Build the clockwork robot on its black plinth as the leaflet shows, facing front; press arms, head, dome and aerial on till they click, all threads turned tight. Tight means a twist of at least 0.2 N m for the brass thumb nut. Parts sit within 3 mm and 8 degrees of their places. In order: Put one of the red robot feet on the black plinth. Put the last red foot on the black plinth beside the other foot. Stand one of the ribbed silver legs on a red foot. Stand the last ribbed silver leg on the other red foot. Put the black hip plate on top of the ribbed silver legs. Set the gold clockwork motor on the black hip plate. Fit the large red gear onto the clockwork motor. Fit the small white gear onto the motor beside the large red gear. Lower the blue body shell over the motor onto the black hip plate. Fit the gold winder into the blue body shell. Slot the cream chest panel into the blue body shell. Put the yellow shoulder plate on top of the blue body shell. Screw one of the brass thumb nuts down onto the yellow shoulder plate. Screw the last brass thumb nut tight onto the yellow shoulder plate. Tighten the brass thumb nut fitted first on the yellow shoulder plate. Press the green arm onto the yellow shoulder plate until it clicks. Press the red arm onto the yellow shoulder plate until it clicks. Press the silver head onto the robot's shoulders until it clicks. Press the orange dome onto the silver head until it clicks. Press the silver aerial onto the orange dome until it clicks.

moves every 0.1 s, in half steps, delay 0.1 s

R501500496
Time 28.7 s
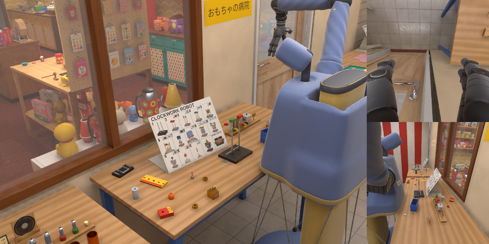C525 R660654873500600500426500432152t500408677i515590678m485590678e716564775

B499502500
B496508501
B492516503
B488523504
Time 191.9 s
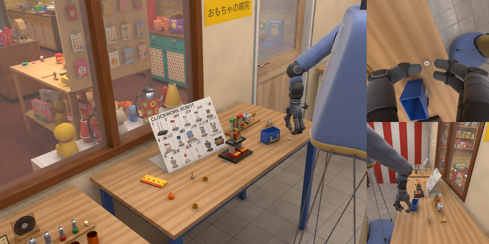C525 R647732711500600500525500403024t500476659i515522660m485523660e729584743

hold
hold
hold
R498520500
R496540501502502502500
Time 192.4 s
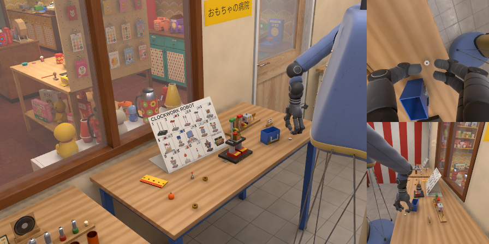C525 R646732711500600500525500403024t500476659i515522660m485523660e728585744

R496546501
R498546498
R498536498e485514503
R500522498
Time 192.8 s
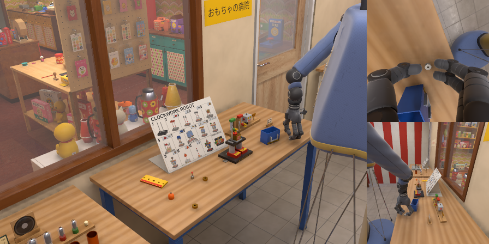C525 R646741711500600500524500403024t500476659i515522660m485523660e722586746

R503512497
hold
R498500498
hold
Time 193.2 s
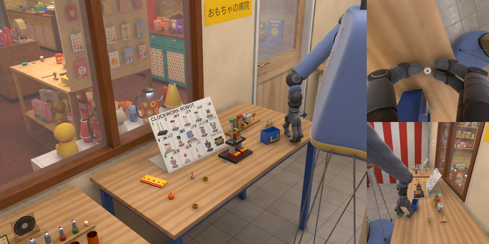C525 R646744711500600501524501403024t500476659i515522660m485523660e721588747

hold
R500502498
R500506498
R500508498
R500500498
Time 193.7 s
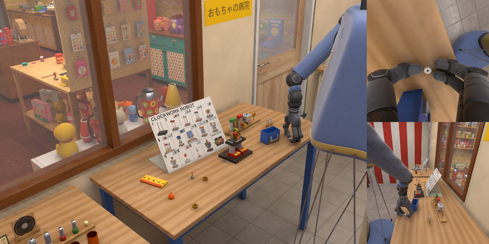C525 R646745711499600500524501403024t500475658i515522659m485522660e721588747

Ri500501501
R500500498t500501500
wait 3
Rt500505500i500495500m500495500
hold
Rt500504500i500495500m500495500
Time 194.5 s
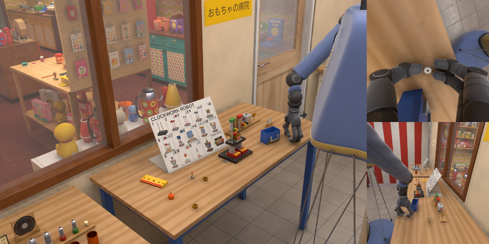C525 R646744711499600501524501403019t500479659i515520660m485521660e721588747

Rt500503500i500495500m500495500
Rt500503500i500495500m500495500
Rt500503500i500495500m500495500
Rt500501500i500495500m500498500
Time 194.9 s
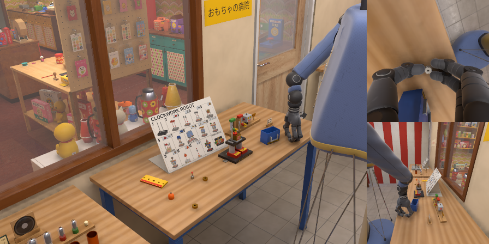C525 R646744711499600501524501403009t500483659i515514660m485515661e721588747

Rt500498500i500495500m500500499
R500502498i500495500
Rt500502499i500500499m500498499
R500502498i500501499
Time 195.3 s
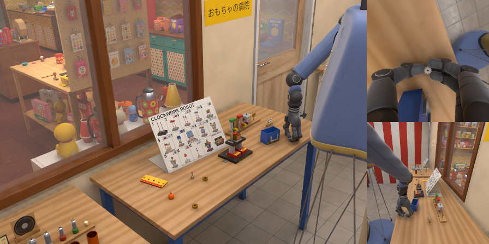C525 R646745711499600501524501403007t500482659i515509660m485515660e721588747

Rt500503499m500497500
R500504498
hold
R500502498
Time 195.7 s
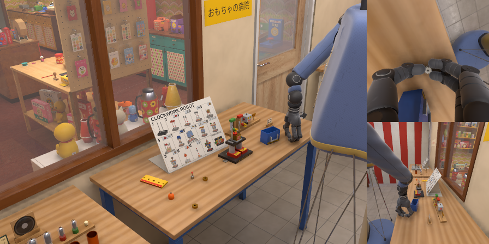C525 R646745711499600500524501403006t500483658i515510659m485514660e721588747

hold
hold
hold
R500498498
R500490498
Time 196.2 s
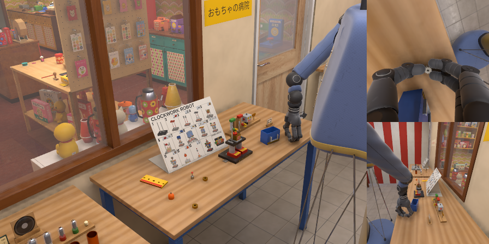C525 R646744711499600500524501403006t500483658i515510659m485514660e721588746

R500474498
R498456498500498500500
R489428494500492500500
R474404486500484498500
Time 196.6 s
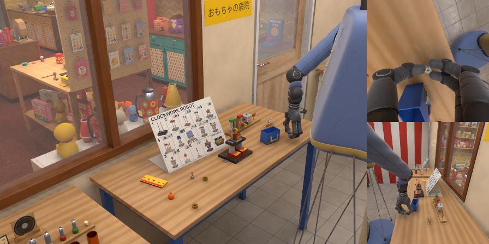C525 R645734711499600500527501404006t500483658i515510659m485514661e727585744

R448402476500478498500i500499500m500497498
R423412467500472498500
R406426461500468498500t500501499m500499499
R397438457500466498500t500503501i500498501m500498501e381496540
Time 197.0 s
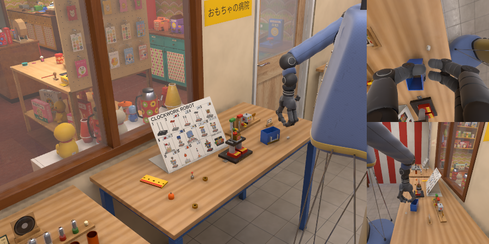C525 R632716706499600500543501410003t500484658i515509659m485511659e723584746

R414456463500472498500t500504501i500497501m500496501
R457480480500486498500t500504501
Rt500505500m500497500
Rt500501499m500499499
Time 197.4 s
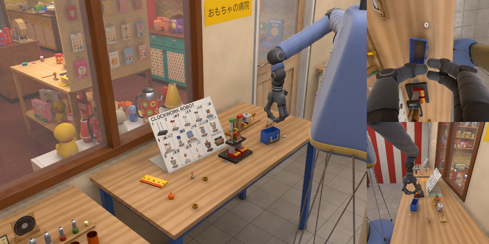C525 R618708700500600500557500418000t500490659i515507660m485508660e703584752

R500502498t500501499i500498499m500499499
R500500498
R513502507500502500500t500499500i500501499m500501500
R530506521500506500500t500493501i500509501m500508501
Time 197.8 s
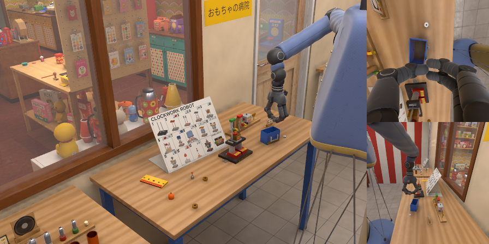C525 R619709701500600500556500417000t500490658i515506659m485507659e705584752

R553516540500516500500t500487501i500515501m500514501
R570528556500524500500t500488501i500515501m500514501
R573546559500530500500
R566560553502532500500t500497500m500504500
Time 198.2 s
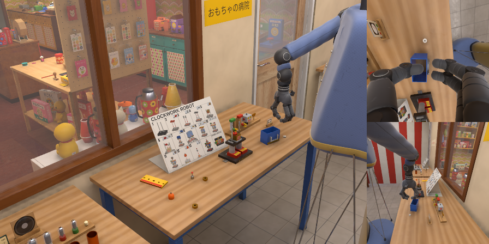C525 R633715712500600499542499409022t500477659i515521660m485521660e723584746

R547566539502526500500
R528566520500520500500
R514554509500514500500
R506538501
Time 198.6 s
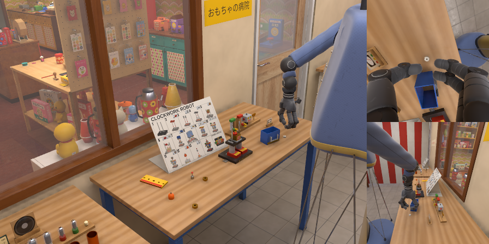C525 R640728719501600499527499404024t500476659i515523661m485522660e727584745

R502520498502502502500
R500508498502502502500
hold
hold
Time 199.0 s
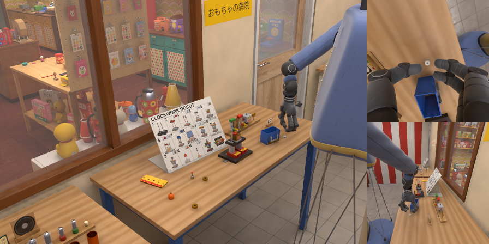C525 R641732719500600500525500403024t500476659i515523661m485522660e726585745

hold
R500520498
R498540500
R498548500
R500546498
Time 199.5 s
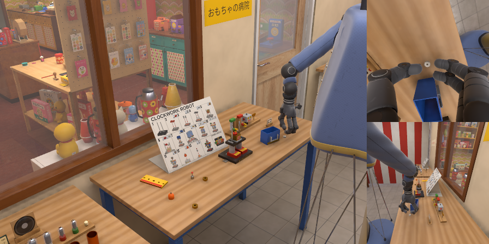C525 R640737719500600500525500403024t500476659i515523661m485522660e722587746

R500536498e478506507
R500524498
R498510498
hold
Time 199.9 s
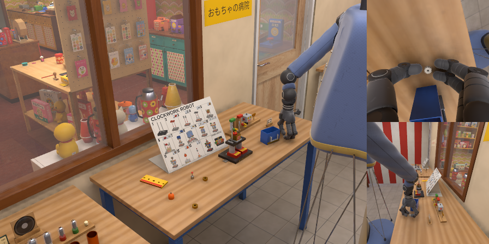C525 R640745720500600500525500403024t500476659i515523660m485522660e718588748

hold
hold
hold
R503500497
hold
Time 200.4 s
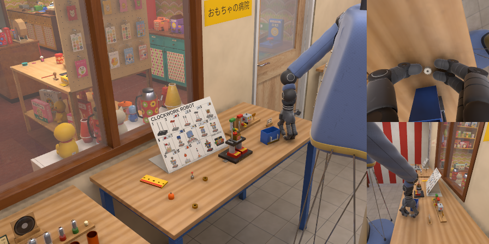C525 R640744719500600500525500403024t500476659i515523660m485522660e718588748

hold
hold
R500502498
R500504498
R500500498
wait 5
Rt500503500i500499500m500499500
Rt500507500i500495500m500495500
hold
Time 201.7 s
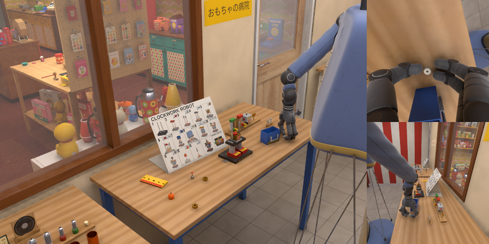C525 R640744719500600500525500403020t500479659i515521660m485521660e718588748

Ri500495500m500495500
Rt500503500i500495500m500495500
Ri500495500m500495500
Rt500498500i500495500m500501500
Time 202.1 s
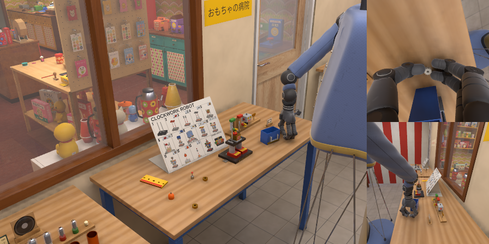C525 R640744719500600500525500403009t500483659i515515660m485516660e718588748

Ri500495500m500501500
R500502498i500495500
R501504496i500495500
Rt500502499i500500499m500498499
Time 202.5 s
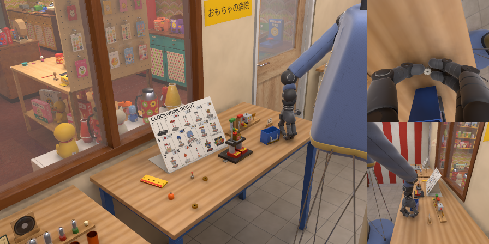C525 R640745719500600500525500403009t500481659i515510660m485517660e718588748

Rt500503499i500500499
R500502498t500503499
Rm500498500
hold
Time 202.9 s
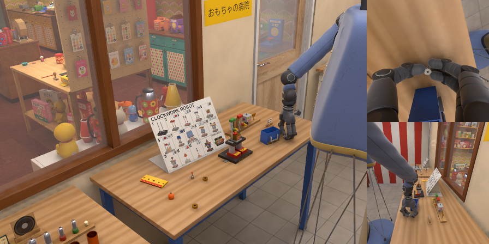C525 R640745719500600500525500403007t500483658i515509659m485516660e718588748

hold
R502496498
R502488498
R500474498
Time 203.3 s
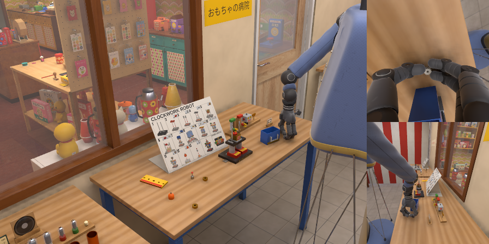C525 R641743719500600500525500403007t500483658i515509659m485516660e719588747

R498454498
R498420491500492500500
R494394478500484498500
R484392453500478498500
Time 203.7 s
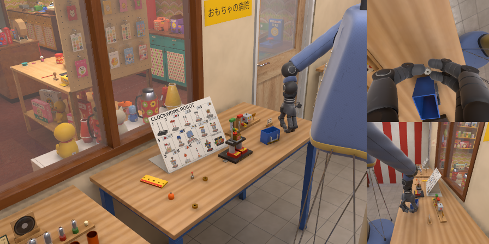C525 R640727717499600500531500405006t500483658i515509659m485516660e728584744

R469408428500472498500
R445432412500468498500
R425450410500466498500e383506540
R405458420500464498500e349502543
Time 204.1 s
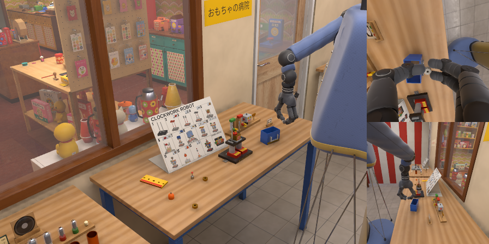C525 R628710700499600500552501415006t500483658i515509659m485516660e714584749

R394460434498462498500e341494537
R387460447498462498500e341488527
R383460456500464500500
R380462460500464500500
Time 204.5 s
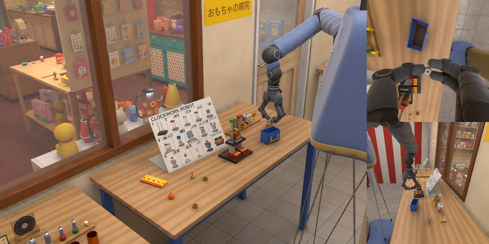C525 R603701689500600500574500433006t500483658i515509659m485516660e679582755

R381462462500466500500
R382464466500470500500
R388468468500474500500
R404480471500480502500e394454479
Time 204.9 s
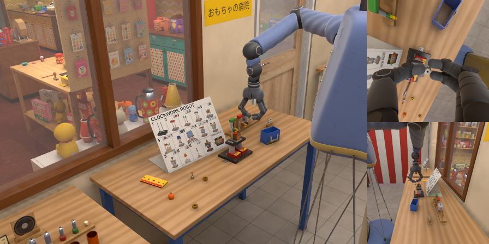C525 R580694682500600500587500450006t500483658i515509659m485516660e656580754

R422494475500486502500e409436478
R450508485500490502500t500501500m500497498e437450480
R475518491
R491512496500498502500
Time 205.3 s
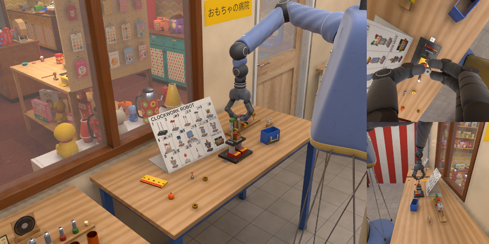C525 R564694678500600500591500459006t500483658i515509659m485515659e633569749

hold
R501502496
R501502496
hold
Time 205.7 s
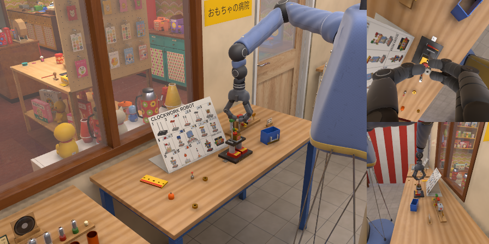C525 R564695678500600500592500460006t500483659i515509659m485515659e633570749

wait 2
Ri500499501m500498500
Ri500503502
hold
Rt500502499m500498499
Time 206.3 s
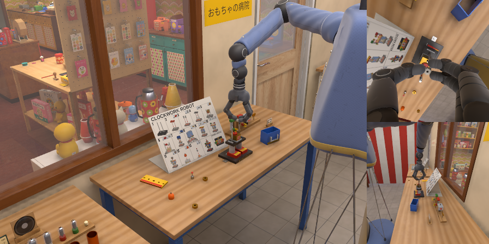C525 R564695678499600500592500460007t500483659i515510660m485515660e633570749

Ri500503502
hold
Ri500503502
Ri500503502
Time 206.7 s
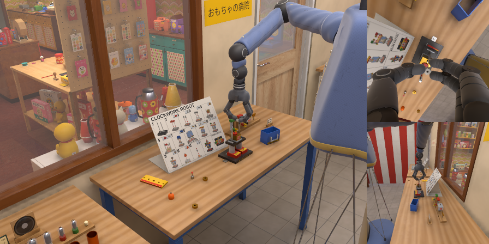C525 R564695678499600500592500460008t500483658i515514663m485515660e633570749

Rt500501500
hold
hold
R500516498
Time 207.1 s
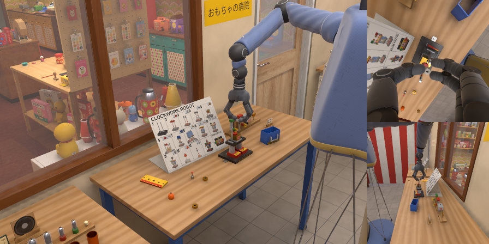C525 R564695678499600500592500460010t500483659i515516664m485515660e633570749

R500534498502500498500
R499542496
R499542496
R500536498
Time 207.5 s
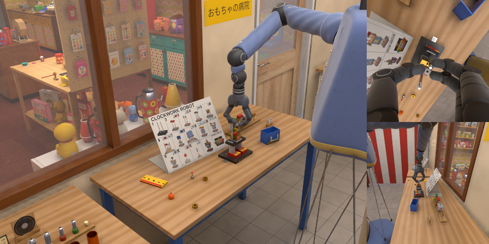C525 R564704678501600500592500460010t500483659i515516664m485515660e630575749

R501526496i500503501
R501518496502500500500e490506498
R499512496e490502498
R499510496i500503501e496504499
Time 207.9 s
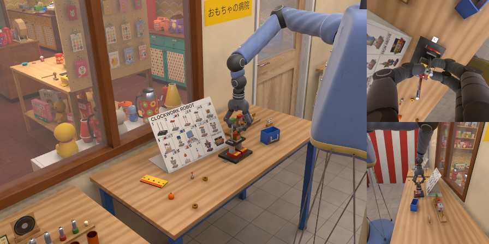C525 R563708678501600501592500460011t500483659i515519665m485515660e628577748

R501510496i500503501e502508500
R501506496i500503501e502506500
Re502502500
hold
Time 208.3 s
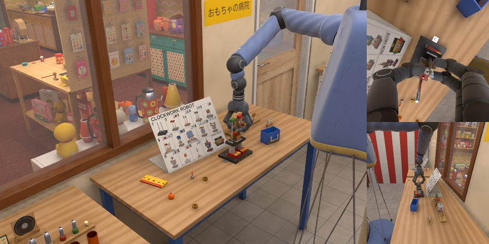C525 R563709678500600501592500460013t500483659i515522666m485515660e628578748

hold
R502512498
R502520498
R500514498
